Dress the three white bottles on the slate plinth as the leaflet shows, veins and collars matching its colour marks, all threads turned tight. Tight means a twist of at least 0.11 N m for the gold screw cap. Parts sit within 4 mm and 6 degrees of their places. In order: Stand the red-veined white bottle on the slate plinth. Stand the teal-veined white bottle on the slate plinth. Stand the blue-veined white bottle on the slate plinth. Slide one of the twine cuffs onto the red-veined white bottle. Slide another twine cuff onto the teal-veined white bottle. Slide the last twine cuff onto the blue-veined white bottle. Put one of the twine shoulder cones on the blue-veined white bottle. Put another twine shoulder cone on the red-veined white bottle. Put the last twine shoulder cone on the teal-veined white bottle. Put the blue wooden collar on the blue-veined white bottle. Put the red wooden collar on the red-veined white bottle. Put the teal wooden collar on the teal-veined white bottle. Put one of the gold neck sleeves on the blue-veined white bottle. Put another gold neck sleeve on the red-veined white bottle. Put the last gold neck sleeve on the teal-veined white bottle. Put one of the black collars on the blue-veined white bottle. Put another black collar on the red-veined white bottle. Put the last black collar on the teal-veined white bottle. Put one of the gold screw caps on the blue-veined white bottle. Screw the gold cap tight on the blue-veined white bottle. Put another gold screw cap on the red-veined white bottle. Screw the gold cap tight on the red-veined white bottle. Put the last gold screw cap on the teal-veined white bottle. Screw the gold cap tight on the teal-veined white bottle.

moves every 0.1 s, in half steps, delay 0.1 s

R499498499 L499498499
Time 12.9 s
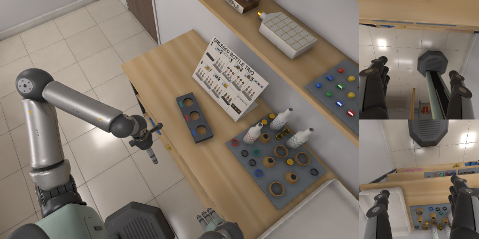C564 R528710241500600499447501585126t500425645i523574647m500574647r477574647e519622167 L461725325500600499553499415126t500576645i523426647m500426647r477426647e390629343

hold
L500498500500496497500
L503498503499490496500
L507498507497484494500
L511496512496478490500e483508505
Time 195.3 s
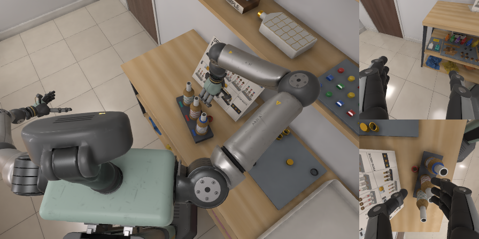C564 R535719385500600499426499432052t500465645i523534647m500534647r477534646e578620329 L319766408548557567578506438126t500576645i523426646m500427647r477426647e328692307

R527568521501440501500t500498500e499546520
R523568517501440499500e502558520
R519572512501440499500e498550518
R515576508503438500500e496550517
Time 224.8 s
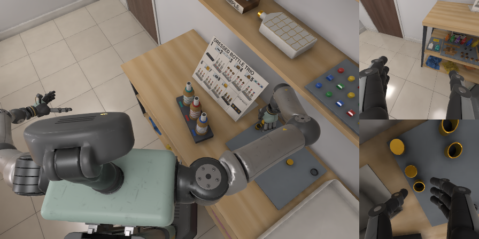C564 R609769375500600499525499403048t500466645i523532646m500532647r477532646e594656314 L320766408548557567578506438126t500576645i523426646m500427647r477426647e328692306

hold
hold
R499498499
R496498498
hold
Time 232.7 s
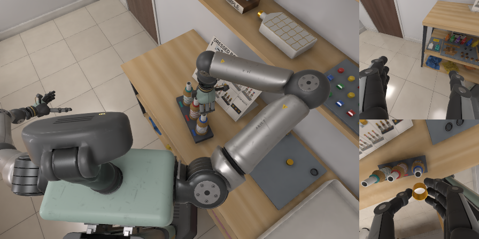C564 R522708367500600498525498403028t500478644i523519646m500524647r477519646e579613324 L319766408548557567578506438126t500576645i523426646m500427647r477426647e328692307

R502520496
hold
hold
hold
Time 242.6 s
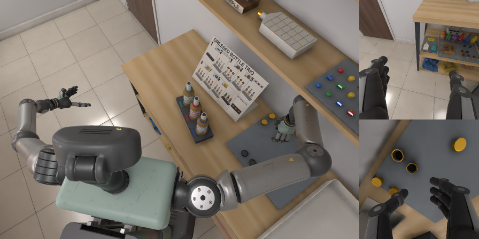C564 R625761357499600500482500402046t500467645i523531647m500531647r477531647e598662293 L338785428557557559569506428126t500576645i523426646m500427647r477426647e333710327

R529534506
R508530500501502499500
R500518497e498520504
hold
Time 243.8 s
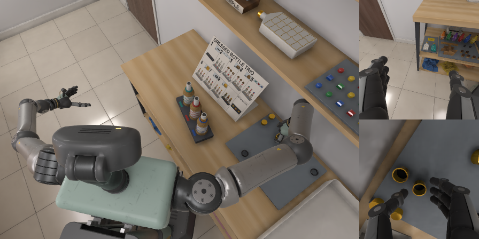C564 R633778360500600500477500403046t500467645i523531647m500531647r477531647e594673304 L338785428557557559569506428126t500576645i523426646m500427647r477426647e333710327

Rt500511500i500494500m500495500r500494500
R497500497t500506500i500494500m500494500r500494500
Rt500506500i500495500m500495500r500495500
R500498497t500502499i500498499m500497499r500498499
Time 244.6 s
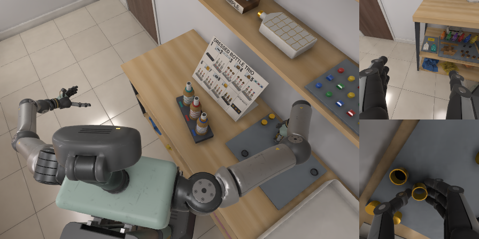C564 R633778360500600500477500403029t500477645i523520646m500524647r477520646e594673304 L338785428557557559569506428126t500576645i523426646m500427647r477426647e333710327

R472436487t500505499
R442446477m500492498
R413456468501502501500t500505499i500499500m500491498r500499500
R394462469
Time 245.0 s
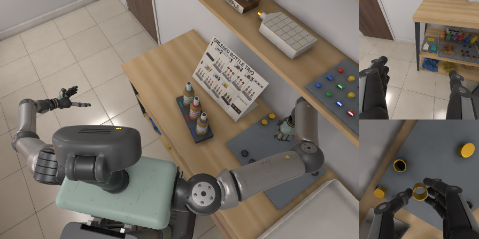C564 R627765357500600500477500403029t500478645i523518646m500524648r477518646e598666293 L338785428557557559569506428126t500576645i523426646m500427647r477426647e333710327

R385464474
R381464483
R384462493498500504500t500505499m500493498e499488496
R382456500t500504499e496482514
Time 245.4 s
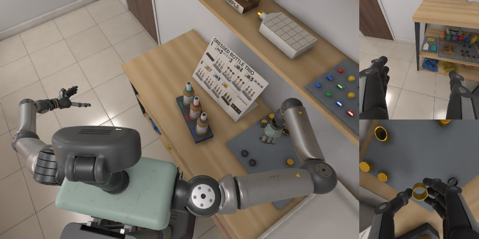C564 R603757351501600501477501403029t500478645i523517646m500524648r477517646e601665280 L338784428557557559569506428126t500576645i523426646m500427647r477426647e333710327

R385450506e494476527
R389446514t500503499e491462541
R391442522500500503500i500501500r500501500e484448554
R399438528m500494498e475438565
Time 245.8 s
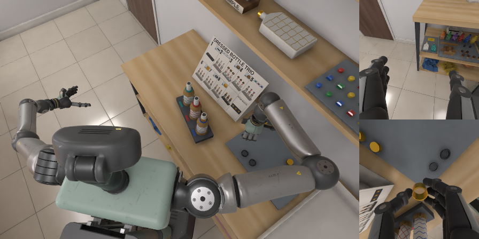C564 R578747352501600500477501403029t500478645i523517646m500524647r477517646e600659284 L338785428557557559569506428126t500576645i523426646m500427647r477426647e333711327

R400434533e468426569
R406432539t500504499m500493498e459424571
R408430544t500506498i500499499m500492498r500499499e449418569
R414430548e444428569
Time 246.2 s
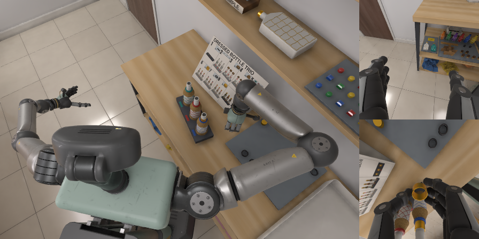C564 R557733359501600501476501403029t500477645i523518646m500524647r477518646e594644297 L338785428557557559569506428126t500576645i523426646m500427647r477426647e333710327

R418428552i500499500e437430564
R422430556e429432561
R427430562t500505499e426444558
R428432567e419448556
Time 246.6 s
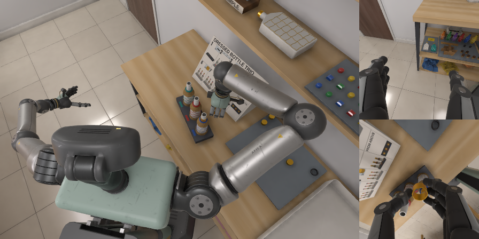C564 R538718371501600500476500403028t500478645i523517646m500524647r477517645e580628311 L338785428557557559569506428126t500576645i523426646m500427647r477426647e333711327

R432438568e412448552
R441452569e414462550
R450470564
R466504549
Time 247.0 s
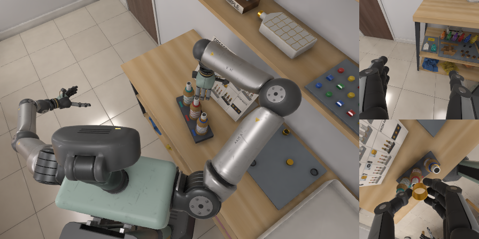C564 R522704386500600500476500403029t500478645i523517646m500524647r477517645e561617322 L338785428557557559569506428126t500576645i523426646m500427647r477426647e332711326

R480530534
R492540515
R500536503
R502522496
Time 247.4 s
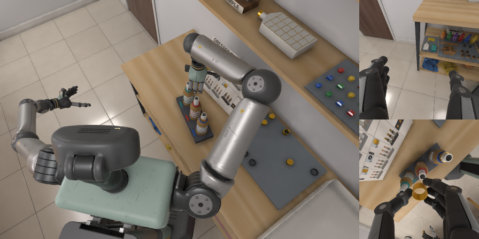C564 R516709394500600499476499403029t500478645i523517646m500524647r477517645e554620330 L338785428557557559569506428126t500576645i523426646m500427647r477426647e332711326

hold
hold
hold
hold
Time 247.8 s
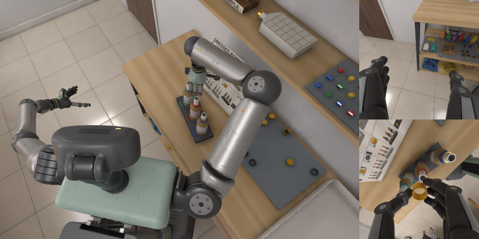C564 R516712394500600500476500403029t500478645i523517646m500524647r477517645e555622331 L338785428557557559569506428126t500576645i523426646m500427647r477426647e332711326

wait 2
R504500496
hold
R503498497
hold
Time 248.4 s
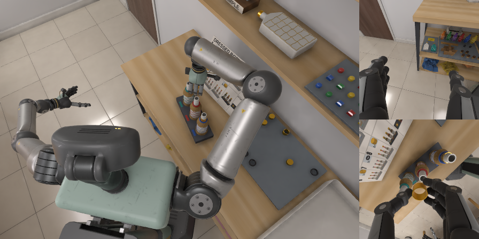C564 R516712394500600500476500403029t500478645i523517646m500524647r477517645e555622331 L338785428557557559569506428126t500576645i523426646m500427647r477426647e332711326

hold
R500520492499500499500
R501540486497500500500
R502548485497500500500
R504544486497500500500
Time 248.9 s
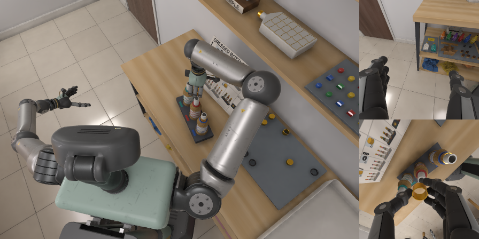C564 R516716393500600499477499403029t500478645i523517646m500524647r477517645e555624332 L338785428557557559569506428126t500576645i523426646m500427647r477426647e332711326

R502536490
R502530493
R502526496
R502526496
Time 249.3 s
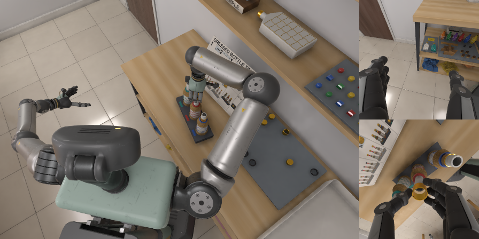C564 R516725391500600497477497403029t500478645i523517646m500524647r477517645e557628334 L338785428557557559569506428126t500576645i523426646m500427647r477426647e332711326

R500532497e492512512
R501536499
R503536497500500500500
R502536496t500504499m500493498
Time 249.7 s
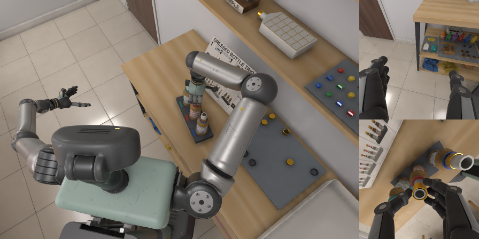C564 R516732391500600497477497403029t500478645i523517646m500524647r477517645e557631335 L338785428557557559569506428126t500576645i523426646m500427647r477426647e332711326

R502524496t500501500m500498500
R501512499t500499500m500501500
Ri500501500r500501500
Rt500499500i500502500m500501500r500502500
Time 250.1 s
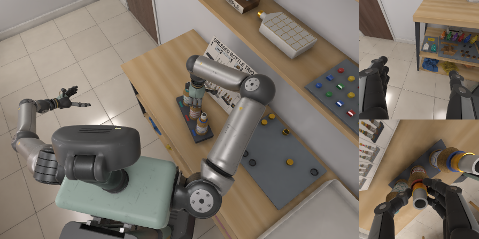C564 R516738391500600497477497403030t500477645i523517646m500524647r477517645e557634337 L338785428557557559569506428126t500576645i523426646m500427647r477426647e332711326

R502500496t500499500m500501500
Rt500496500i500504500m500503500r500504500
Rt500494500i500509501m500506500r500508501
Rm500504500r500508501
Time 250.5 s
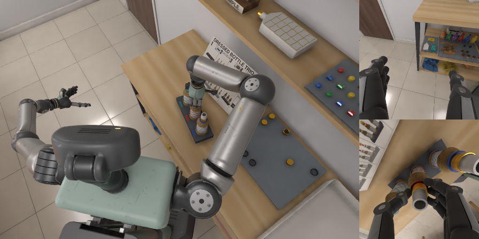C564 R516738391500600497477497403033t500475645i523519646m500526647r477519645e557634337 L338785428557557559569506428126t500576645i523426646m500427647r477426647e332711326

Ri500507500m500501499r500507501
hold
R501480499i500502500
R501454499m500499500
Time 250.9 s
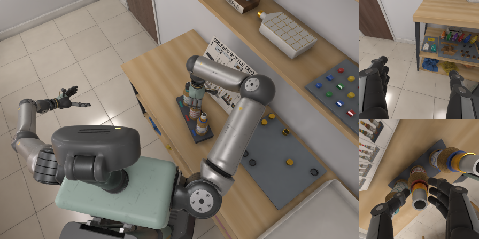C564 R516738391500600497477497403041t500471645i523527646m500529647r477527646e557634337 L338785428557557559569506428126t500576645i523426646m500427647r477426647e332711326

R502428496500508500500t500496500i500504500m500503500r500504500
R505410493501522499500
R515416481501538499500
R530432465501554499500
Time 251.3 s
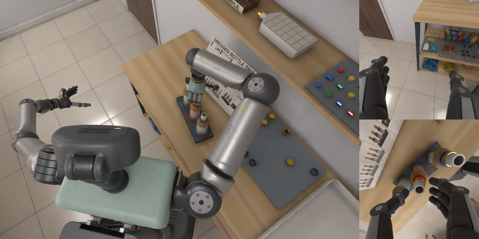C564 R517724391501600498469498405044t500468645i523530647m500530647r477530646e557628333 L338785428557557559569506428126t500576645i523426646m500427647r477426647e332711326

R550462448503562497500r500501500e545486454
R569490433503562497500e561498445
R581512425501558499500
R587528423501554499500
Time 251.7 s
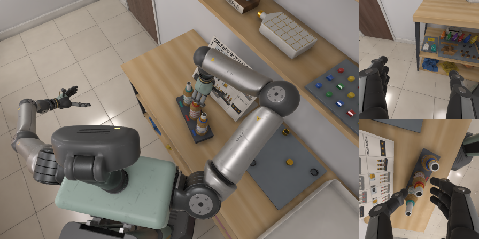C564 R527715381502600500432501426047t500467645i523531646m500531647r477531646e568624322 L338785428557557559569506428126t500576645i523426646m500427647r477426647e333710326

R586540426501548499500
R588546430501544499500
R589550434503540497500e558544430
R591554437503538497500e552546426
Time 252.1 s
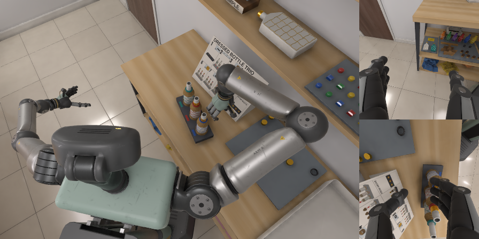C564 R546723366503600501410503457047t500467645i523531646m500531647r477531646e585633306 L338785428557557559569506428126t500576645i523426646m500427647r477426647e333710327

R591554443503534500500e545552427
R595556447503534500500
R598556453501532499500
R602556458501532499500
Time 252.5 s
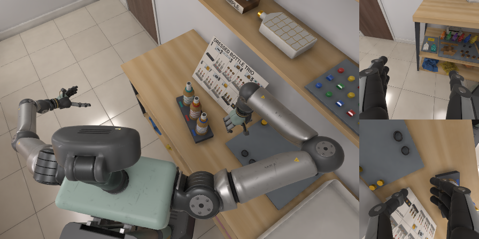C564 R567735354504600502402504483047t500467645i523531646m500531647r477531646e596645289 L338785428557557559569506428126t500576645i523426646m500427647r477426647e333710327

R601554466503532497500
R602554470503530497500
R607550479503530497500e509548465
R611548486503532497500
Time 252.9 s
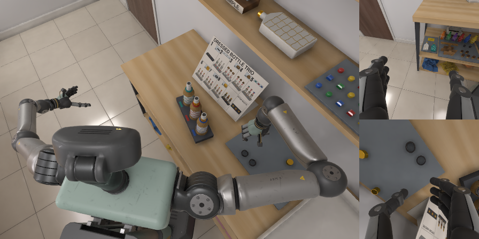C564 R589747347505600503400505507047t500467645i523531646m500531647r477531646e601657276 L338785428557557559569506428126t500576645i523426646m500427647r477426647e333710327

R613544498503530497500
R614538511503528497500
R615532523503528497500e497508545
R614526538506528497500e494512562
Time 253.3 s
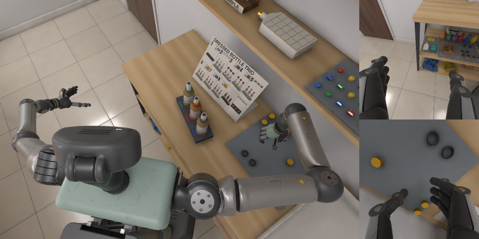C564 R613757347506600503405505530047t500467645i523531646m500531647r477531646e601662275 L338784428557557559569506428126t500576645i523426646m500427647r477426647e333710327

R603518550504526499500
R590510559503522497500
R572508562503518497500
R551514554503514497500
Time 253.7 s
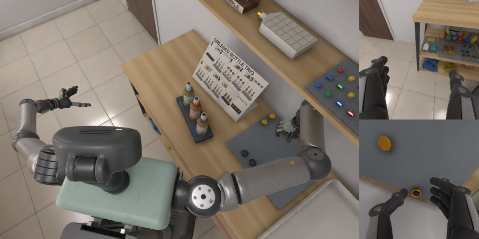C564 R636762357506600504413504548047t500467645i523531646m500531647r477531646e598664293 L338784428557557559569506428126t500576645i523426646m500427647r477426647e333711327

R532522539503510497500
R513530518
R503524503
R499510499
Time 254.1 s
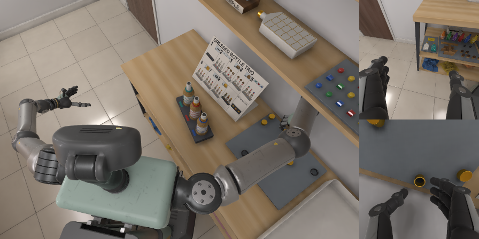C564 R643768366507600505417503555047t500467645i523531646m500531647r477531646e592670309 L338785428557557559569506428126t500576645i523426646m500427647r477426647e333711326

hold
R499498499
hold
hold
hold
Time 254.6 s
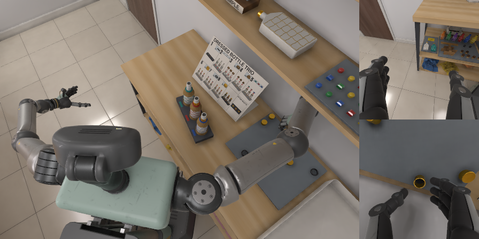C564 R643769366507600505417503555047t500467645i523531646m500531647r477531646e592671309 L338785428557557559569506428126t500576645i523426646m500427647r477426647e333711326

R496498498
hold
R497498497
hold
hold
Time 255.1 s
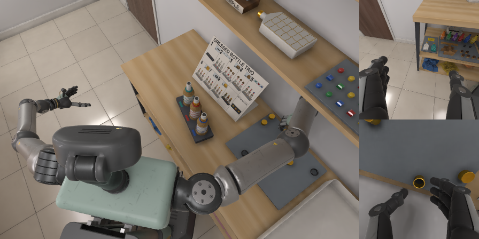C564 R643769366507600505417503555047t500467645i523531646m500531647r477531646e592671309 L338785428557557559569506428126t500576645i523426646m500427647r477426647e333711326

R497516497
R496532496
R499540496
R503538500t500502500i500499500m500498500r500498500
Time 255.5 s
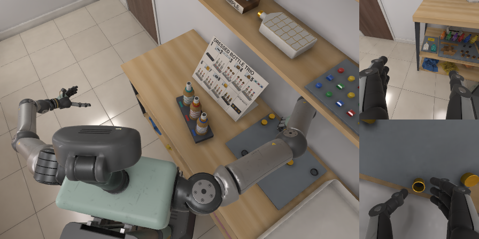C564 R643774366507600505417503555047t500467645i523531646m500531647r477531646e591673309 L338785428557557559569506428126t500576645i523426646m500427647r477426647e333711326

R503530500t500506500i500495500m500495500r500495500
R500520500t500509500i500492500m500491500r500492500
Rt500511500i500489500m500489500r500490500
R500500497t500504499i500499500m500498500r500499500
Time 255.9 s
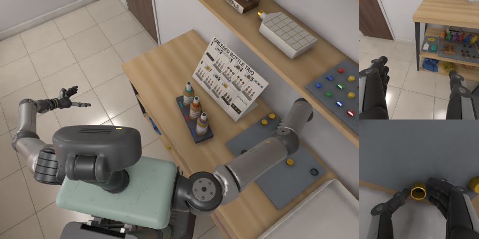C564 R643781366507600505417503555036t500472645i523526646m500526647r477526646e589679312 L338785428557557559569506428126t500576645i523426646m500427647r477426647e333711326

Rt500501500i500499500m500499500r500499500
Rt500501500i500498500r500498500
Rt500502500i500499500m500498500r500499500
Rt500506498i500498499m500497499r500498499
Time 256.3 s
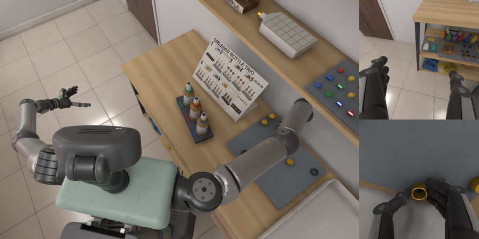C564 R643781366507600505417503555031t500475645i523523647m500524647r477523647e589679312 L338785428557557559569506428126t500576645i523426646m500427647r477426647e333711326

Rt500507498i500498499m500496499r500498499
Rm500495499
Ri500498500r500498500
Rt500504499
